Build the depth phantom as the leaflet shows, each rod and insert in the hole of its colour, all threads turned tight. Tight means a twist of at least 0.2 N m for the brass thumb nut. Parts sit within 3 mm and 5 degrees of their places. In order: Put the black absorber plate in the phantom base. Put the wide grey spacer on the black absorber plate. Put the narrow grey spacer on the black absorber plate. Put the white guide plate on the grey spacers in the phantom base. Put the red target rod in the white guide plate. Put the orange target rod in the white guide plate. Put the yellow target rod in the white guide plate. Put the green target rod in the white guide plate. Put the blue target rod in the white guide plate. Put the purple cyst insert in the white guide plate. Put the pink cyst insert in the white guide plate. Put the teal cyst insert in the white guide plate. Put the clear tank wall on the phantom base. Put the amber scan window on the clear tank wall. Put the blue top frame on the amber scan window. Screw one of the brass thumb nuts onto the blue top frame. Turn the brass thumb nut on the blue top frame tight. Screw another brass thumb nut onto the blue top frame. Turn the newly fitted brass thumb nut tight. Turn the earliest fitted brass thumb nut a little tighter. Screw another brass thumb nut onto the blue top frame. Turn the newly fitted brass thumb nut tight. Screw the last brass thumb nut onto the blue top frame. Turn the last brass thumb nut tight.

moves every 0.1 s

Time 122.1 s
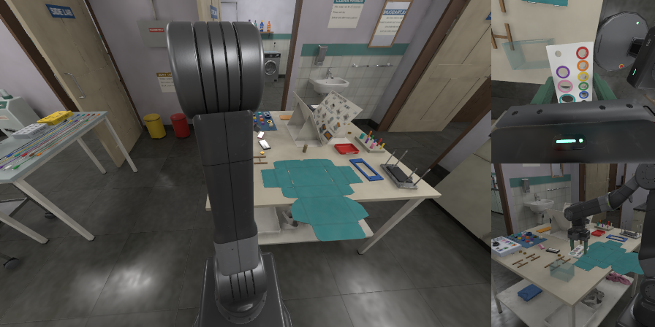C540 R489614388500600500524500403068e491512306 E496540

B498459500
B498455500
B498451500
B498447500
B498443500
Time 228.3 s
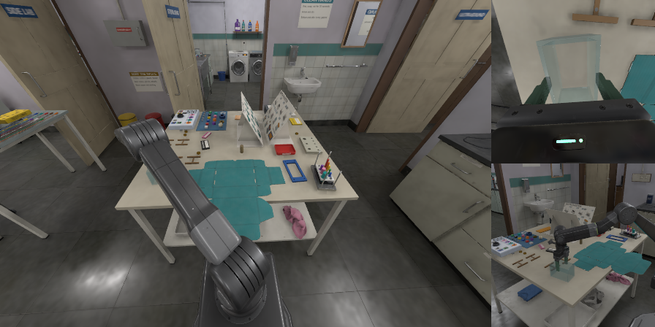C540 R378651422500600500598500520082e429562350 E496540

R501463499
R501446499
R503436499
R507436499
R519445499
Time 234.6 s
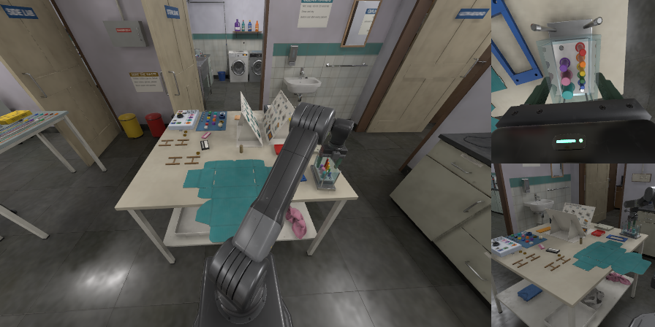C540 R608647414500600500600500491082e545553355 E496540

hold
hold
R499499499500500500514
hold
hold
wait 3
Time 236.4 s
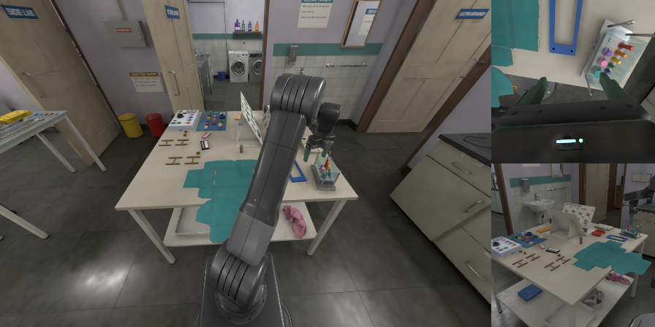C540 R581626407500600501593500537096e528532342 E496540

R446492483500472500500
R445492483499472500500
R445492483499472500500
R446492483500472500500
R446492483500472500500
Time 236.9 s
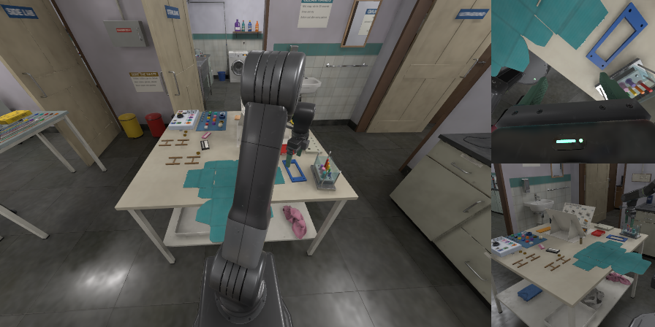C540 R553622398500600501561499579096e511520330 E496540

R445492483500472500500
R445492483500473501500
R446492483500473501500
R446492483500472500500
R446492483500472500500
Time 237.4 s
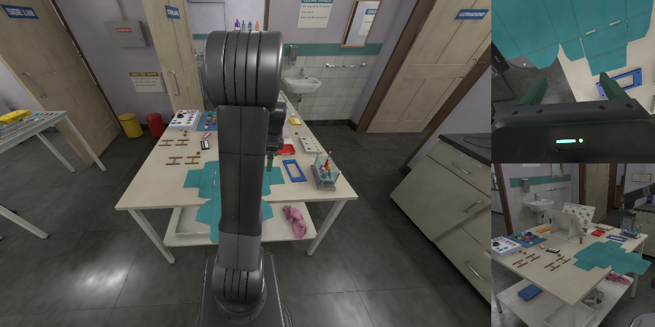C540 R527619391500600501519499598096e499514315 E496540

R446492483499473500500
R446492483499473500500
R447493484500473501500
R451493485500474501500
R457494487500477501500
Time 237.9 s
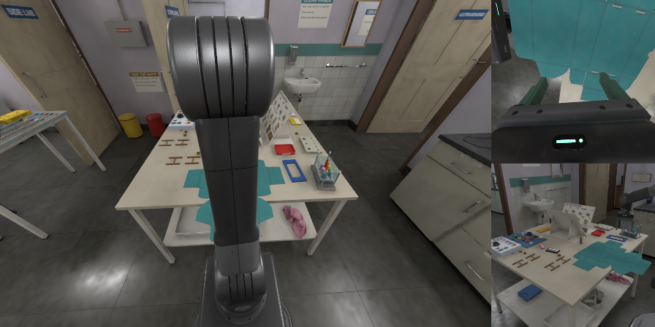C540 R496615382501600501465500594096e493511302 E496540

R468495491500484501500
R480497494500490500500
R491498498
hold
R500500500499500501500
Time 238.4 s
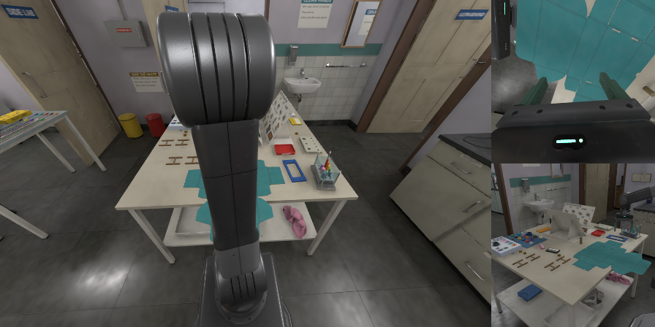C540 R489613380501600501453500588096e492510298 E496540

hold
hold
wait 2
R501500500
R502501500
hold
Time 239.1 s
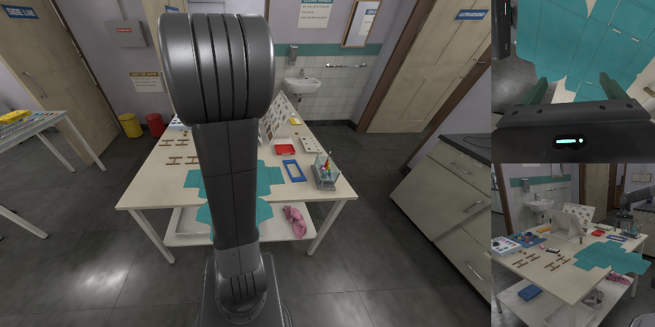C540 R489614380500600500453500588096e492510299 E496540

hold
hold
B500499501
B499495502
B498490505
B497484507
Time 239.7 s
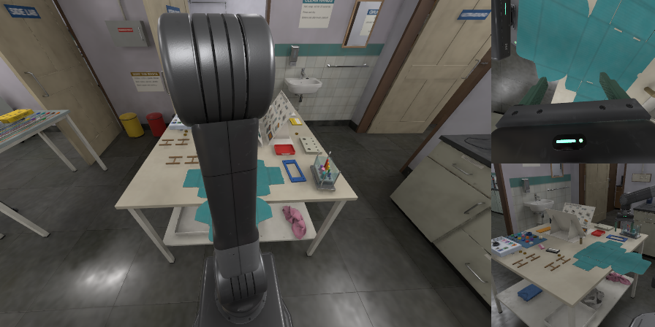C540 R489614380500600500453500588096e491510299 E496540

B496479510
B495474512
B494469515
B493464517
B493460520
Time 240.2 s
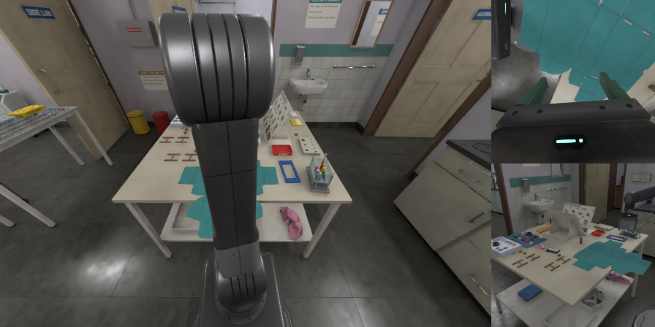C540 R489614380500600500453500588096e490510299 E496540

B492455522
B491451524
B490447525
B490443527
B490440529
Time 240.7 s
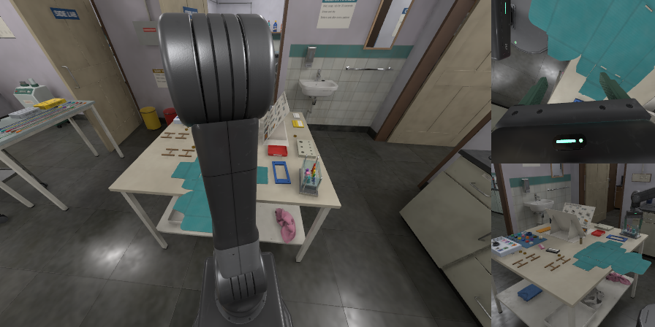C540 R489614380500600500453500588096e492510299 E496540

B489437531
B488434532
B488431533
B488430534
B488428535
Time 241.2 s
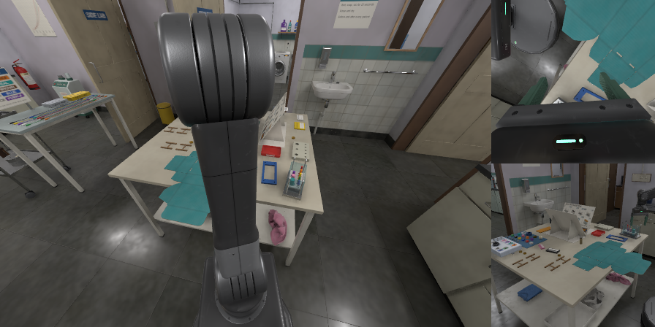C540 R489614380500600500453500588096e492510299 E496540

B488427535
B488426535
B487425536
B487425536
B487425536
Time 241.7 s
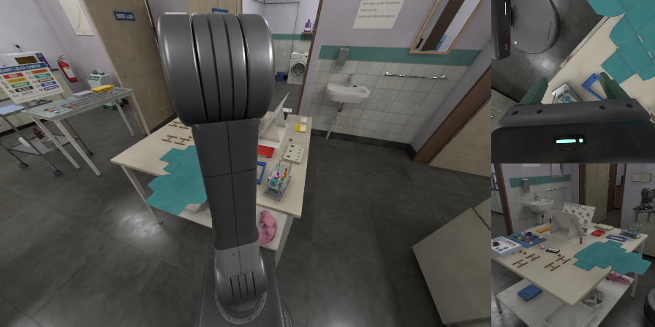C540 R489614380500600500453500588096e488510300 E496540

B488426536
B488427535
B488429534
B488431534
B488433533
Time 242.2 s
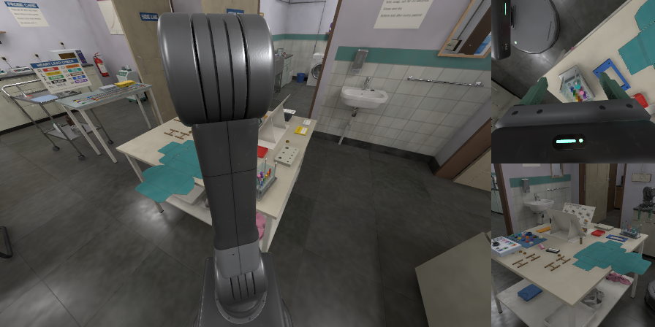C540 R489614380500600500453500588096e491510299 E496540

B489435531
B489438529
B490441528
B490445527
B491449525
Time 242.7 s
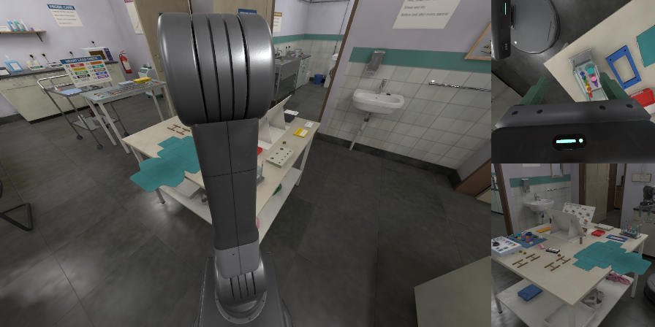C540 R489614380500600500453500588096e489510300 E496540

B491453523
B492457521
B493461518
B494466516
B495472514
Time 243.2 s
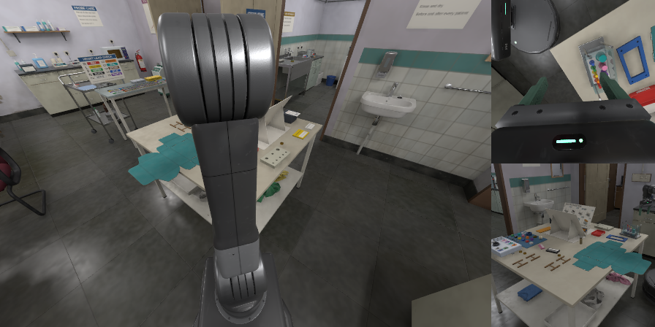C540 R489614380500600500453500588096e490510299 E496540

B496477512
B496482509
B497487506
B498492503
B500496503
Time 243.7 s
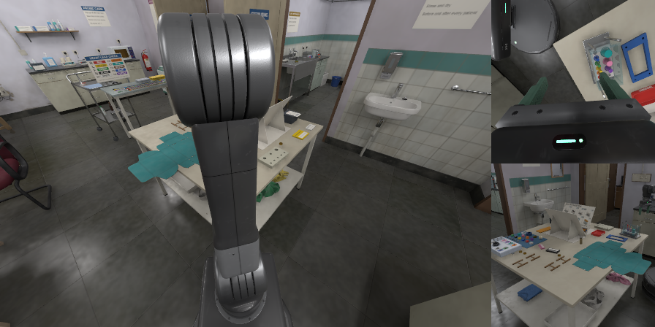C540 R489614380500600500453500588096e491510299 E496540

B501493508
B502485517
B503475529
B505466540
B507458550
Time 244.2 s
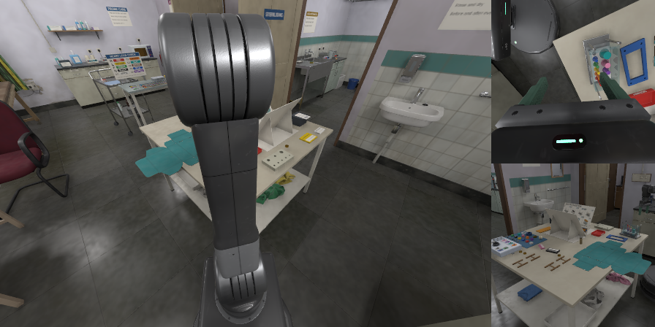C540 R490614380500600500453500588096e490510299 E496540

B508451559
B509445567
B511440572
B512436576
B512434579
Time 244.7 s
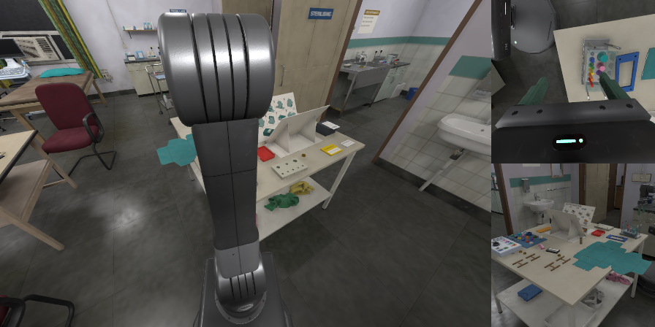C540 R489614380500600500453500588096e489510299 E496540

B512433581
B512434580
B512436577
B511440572
B510445566
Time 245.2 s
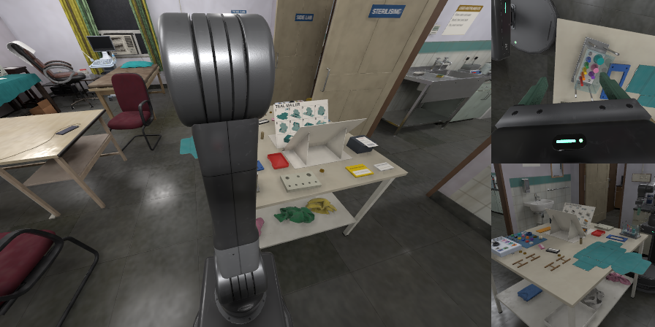C540 R489614380500600500453500588096e489510299 E496540

B509451559
B507458551
B505466541
B503474531
B502484519
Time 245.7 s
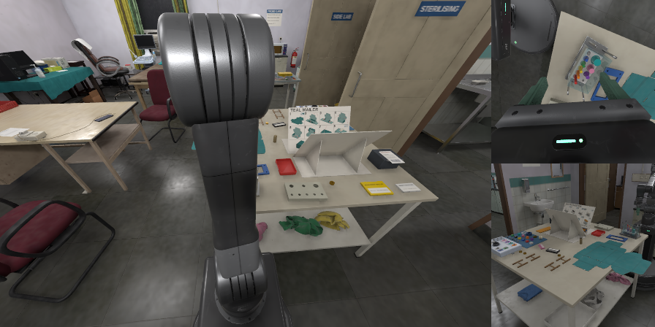C540 R489614380500600500453500588096e490510299 E496540

B501493508
hold
hold
hold
hold
hold
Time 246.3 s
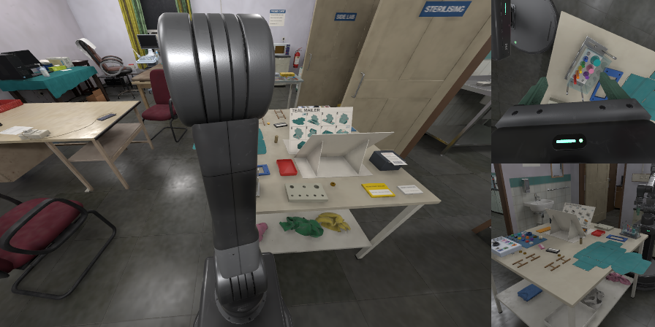C540 R489614380500600500453500588096e492510299 E496540

B500498501
B499494501
B498490502
B497486503
B496482504
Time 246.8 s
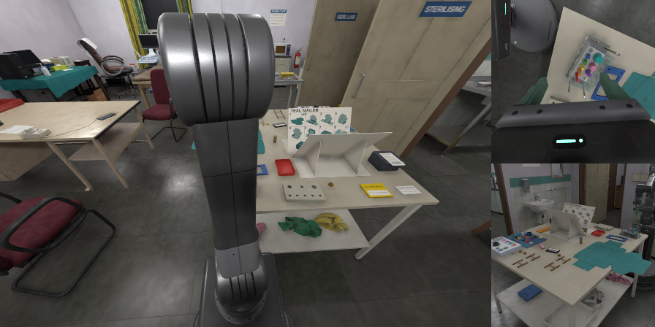C540 R489614380500600500453500588096e491510299 E496540

B495478505
B494474506
B493471507
B492467508
B492463509
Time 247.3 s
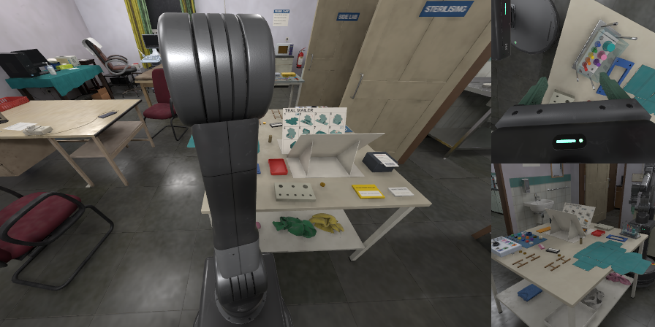C540 R490614380500600500453500588096e490510299 E496540

B491459509
B491456510
B490453511
B489450511
B488447512
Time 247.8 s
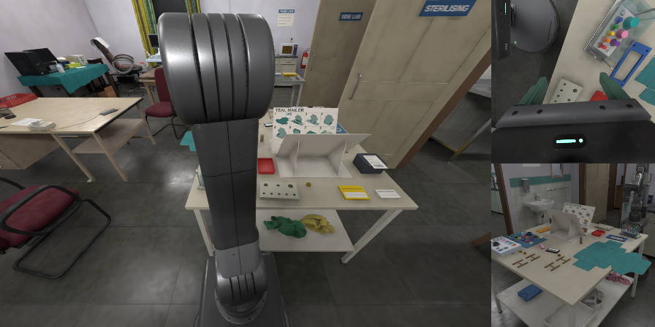C540 R489614380500600500453500588096e489510300 E496540

B488444513
B488441514
B487438514
B486436514
B486434515
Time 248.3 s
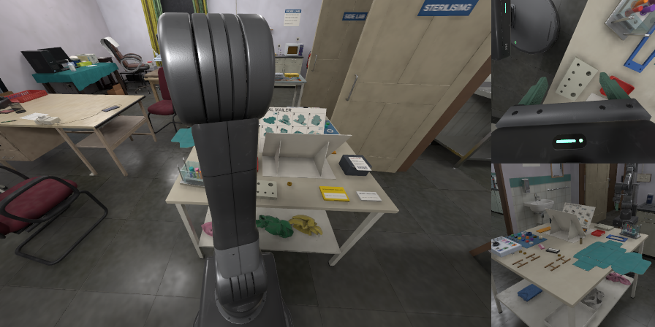C540 R489614380500600500453500588096e488510300 E496540

B485432515
B485431516
B485429516
B485428517
B484427517
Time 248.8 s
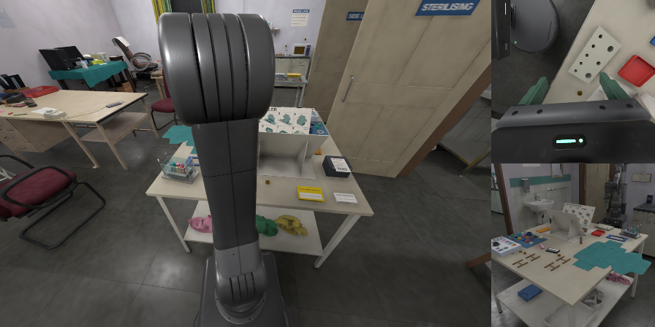C540 R489614380500600500453500588096e488510300 E496540

B484426517
B484425517
B484424517
B484424517
B484424517
